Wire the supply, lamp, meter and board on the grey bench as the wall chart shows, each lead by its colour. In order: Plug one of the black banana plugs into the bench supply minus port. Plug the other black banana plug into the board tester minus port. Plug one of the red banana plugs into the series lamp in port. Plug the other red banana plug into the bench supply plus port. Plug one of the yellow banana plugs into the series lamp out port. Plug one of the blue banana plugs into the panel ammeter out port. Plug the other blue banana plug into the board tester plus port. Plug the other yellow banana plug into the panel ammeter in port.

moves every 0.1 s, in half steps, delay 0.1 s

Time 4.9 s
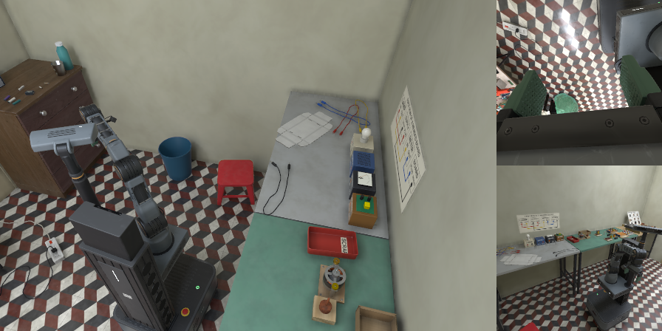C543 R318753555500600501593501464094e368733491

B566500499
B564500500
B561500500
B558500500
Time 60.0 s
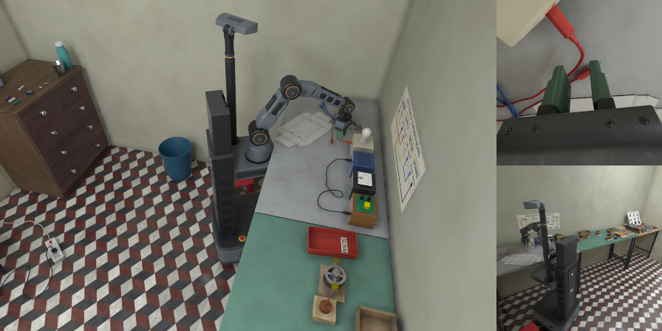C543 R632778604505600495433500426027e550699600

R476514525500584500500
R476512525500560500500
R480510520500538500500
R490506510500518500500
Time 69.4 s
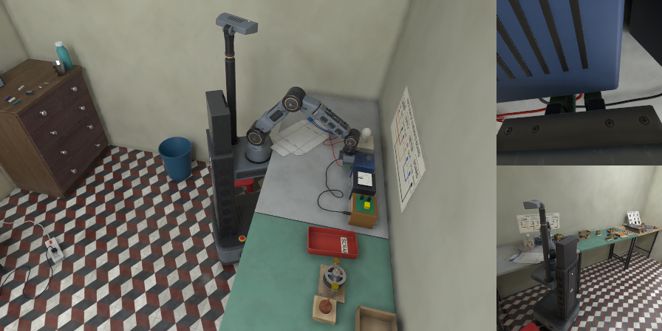C543 R627786545507600498474500403014e553703578

hold
R497500500500500500513
hold
hold
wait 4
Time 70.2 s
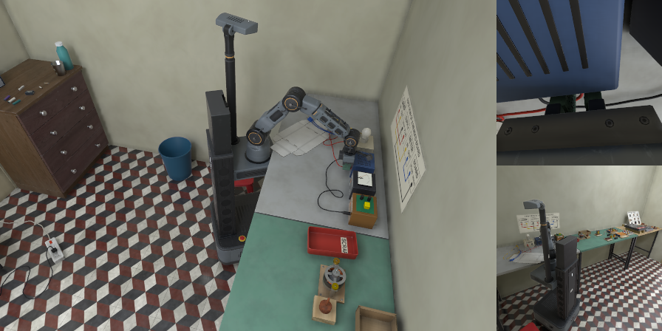C543 R627786545508600498474500403014e553703578

hold
hold
hold
R499494502
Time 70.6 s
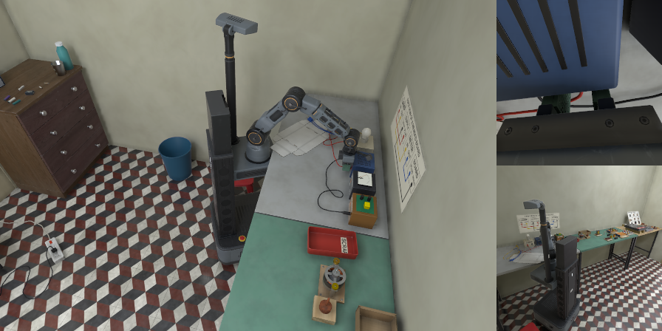C543 R627786545507600498474500403027e553703578

R494482501
R490466510
R485446529
R485442556
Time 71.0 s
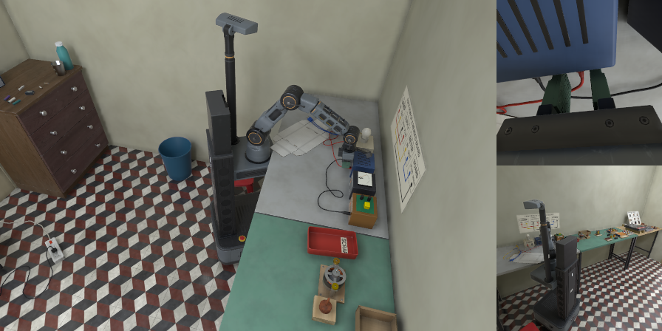C543 R625781547507600498474500403027e551701580

R491460591500502500500
R498480612500504500500
R502486620498504499500
R503488621500504497500
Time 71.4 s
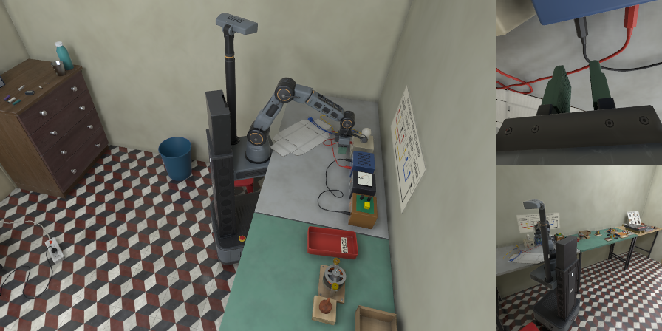C543 R623773567508600498473500404027e543696588

R510490621500506497500
R519494620500506497500
R527496619500506497500
R537500616500506497500
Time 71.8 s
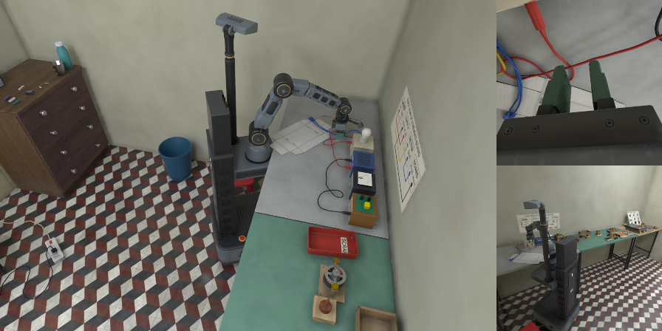C543 R626771594510599496469499405027e541694596

R549504613501506496500
R562510603501506496500
R578518582500506497500
R592524558500504497500
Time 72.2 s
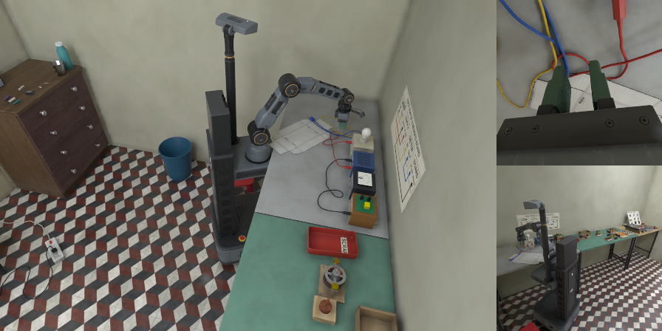C543 R637772617512599495464500407027e549699603

R597530529500504497500
R595530507501504496500
R590530494
R575526487
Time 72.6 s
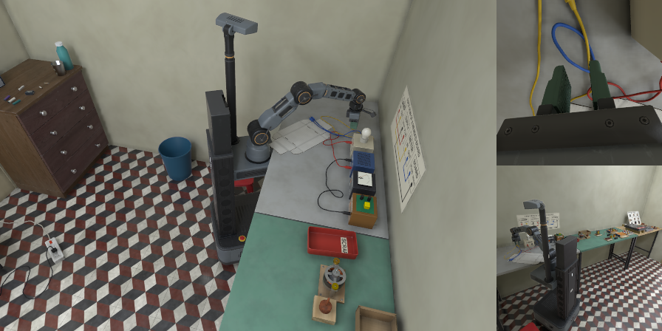C543 R657778623514599494461500408027e567712609

R555520487
R533512490
R514506495498502499500
hold
